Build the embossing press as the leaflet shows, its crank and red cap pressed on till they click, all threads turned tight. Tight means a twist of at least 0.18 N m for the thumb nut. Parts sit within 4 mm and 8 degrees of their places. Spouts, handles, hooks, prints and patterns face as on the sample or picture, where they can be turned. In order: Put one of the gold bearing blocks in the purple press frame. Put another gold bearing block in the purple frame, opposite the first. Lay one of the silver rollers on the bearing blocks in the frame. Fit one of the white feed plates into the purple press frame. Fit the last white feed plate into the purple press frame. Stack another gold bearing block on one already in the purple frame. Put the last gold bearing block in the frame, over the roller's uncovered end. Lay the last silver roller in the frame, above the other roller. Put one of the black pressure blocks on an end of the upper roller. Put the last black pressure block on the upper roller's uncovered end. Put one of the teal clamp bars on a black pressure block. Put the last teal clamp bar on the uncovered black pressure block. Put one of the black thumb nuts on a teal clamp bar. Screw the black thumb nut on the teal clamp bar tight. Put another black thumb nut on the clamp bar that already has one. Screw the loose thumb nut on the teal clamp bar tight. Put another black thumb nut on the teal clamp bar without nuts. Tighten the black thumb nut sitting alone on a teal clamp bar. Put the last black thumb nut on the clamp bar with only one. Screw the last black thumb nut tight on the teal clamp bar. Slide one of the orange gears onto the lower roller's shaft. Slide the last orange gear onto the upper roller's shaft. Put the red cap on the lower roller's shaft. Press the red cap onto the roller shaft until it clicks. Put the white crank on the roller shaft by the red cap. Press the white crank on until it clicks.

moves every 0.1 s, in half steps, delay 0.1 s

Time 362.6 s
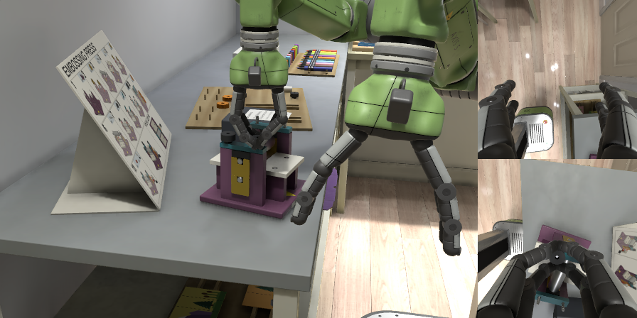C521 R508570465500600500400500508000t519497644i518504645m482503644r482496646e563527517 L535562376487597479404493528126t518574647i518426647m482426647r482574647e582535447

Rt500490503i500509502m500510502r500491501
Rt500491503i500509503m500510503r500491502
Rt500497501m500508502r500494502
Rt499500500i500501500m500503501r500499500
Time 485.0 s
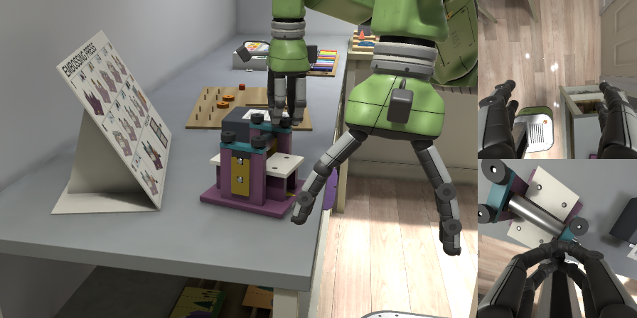C521 R521570493500600500506500600000t519497645i518505646m482505645r482496645e581523540 L535562376487597479404493528126t518574647i518426647m482426647r482574647e582534448

R502498501500608500500
R502496501500606500500
R502496501500606500500t499528480
R502498501500606500500
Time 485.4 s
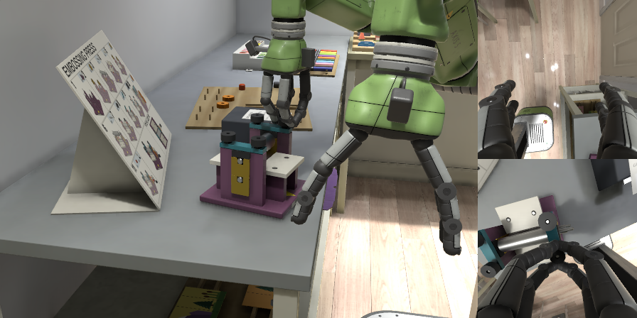C521 R521570493500600500576500565000t520497645i518505646m482505645r482496645e580527539 L535562376487597479404493528126t518574647i518426647m482426647r482574647e582534448

R502498501500606500500
R502496501500606500500e493504496
R502496501500608500500i500459467e497496498
R502496501500608500500e497498498
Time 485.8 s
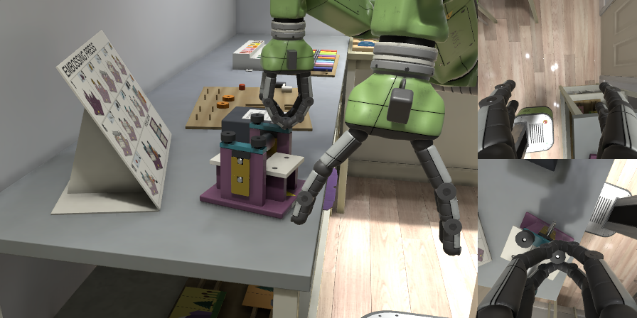C521 R521570493500600500598500480000t519498644i518505646m482505645r482496645e580530538 L535562376487597479404493528126t518574647i518426647m482426647r482574647e582534448

R502496501500606500500e497500498
R502496501500606500500e497498498
R502498501500606500500e498498499
R502498501500606500500t499526482e498500499
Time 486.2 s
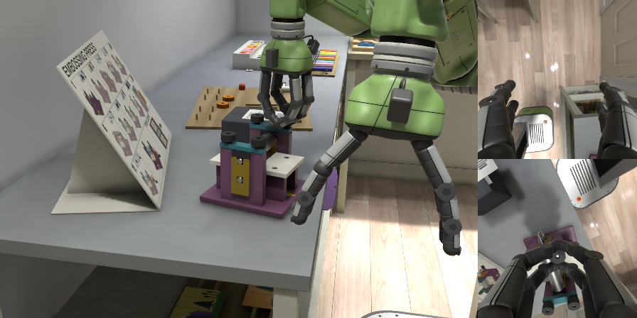C521 R521570493500600500554500416000t519499644i518506646m482505645r482496645e579530538 L535562376487597479404493528126t518574647i518426647m482426647r482574647e582534448

R502496501500608500500e498498499
R502496501500608500500e498496499
R502498501500606500500i500458466e500496500
R502498501499606502500e498498499
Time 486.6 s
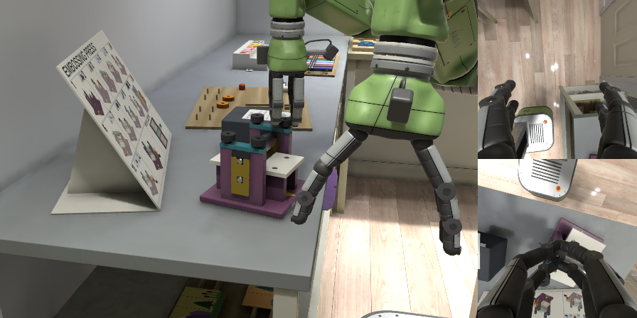C521 R521570493501600500476500403000t520500644i518506647m482504644r482497645e579529538 L535562376487597479404493528126t518574647i518426647m482426647r482574647e582534448

R502498501499608502500t499523484i500460469m500464473r500536472e498502499
R503498502500608500500t499522486i500461471m500466476r500535474e498502499
R505498503500606500500t499524483i500458466m500462471r500538469e498500499
R505498503500606500500t499519488i500463474m500468478r500533477
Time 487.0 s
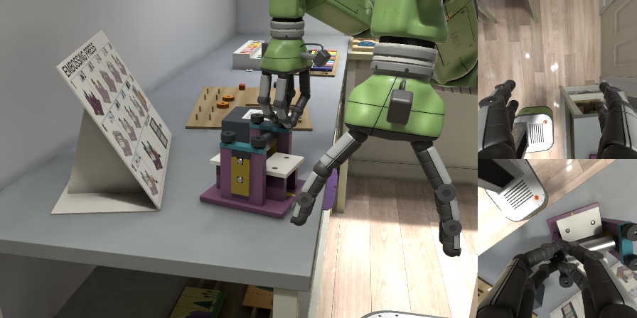C521 R521570493500600500419500442000t520500643i518507648m482504645r482497645e580530538 L535562376487597479404493528126t518574647i518426647m482426647r482574647e582534448

R506500501500608500500t499520487i500462472m500467477r500532476e498512496
R504500500500608500500t499519488i500463474m500468479r500532478
R503500499500582500500t498517489i500465476m500471481r500529480
R504500500500540500500t498520487i500462472m500467477r500532476
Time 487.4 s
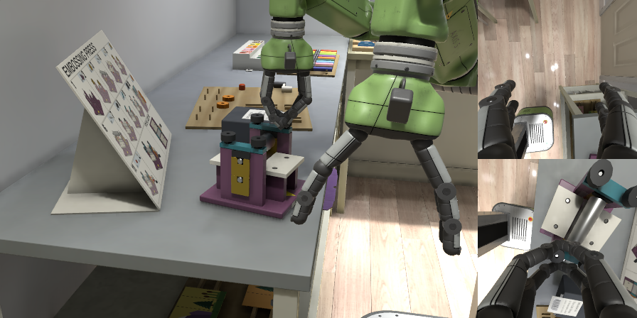C521 R521570493500600500401500517000t520500644i518508648m482505645r482498645e579533538 L535562376487597479404493528126t518574647i518426647m482426647r482574647e582534448

Rt499523484i500458468m500463472r500536472
Rt499526482i500456464m500460468r500539468
hold
Rt499522485i500459468m500462472r500536472
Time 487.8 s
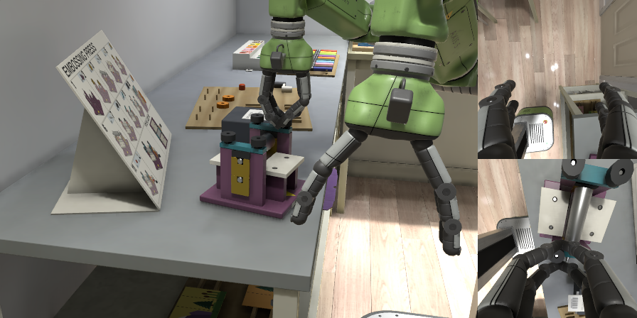C521 R521570493500600500403500526000t520500643i518508648m482506646r482497645e579533538 L535562376487597479404493528126t518574647i518426647m482426647r482574647e582534448

Rt499509494i500474484m500478487r500520487
Rt499493501i500496496m500498498r500499498
Rt499488503i500504499m500506501r500491501
Rm500506501
Rt499493503i500504500
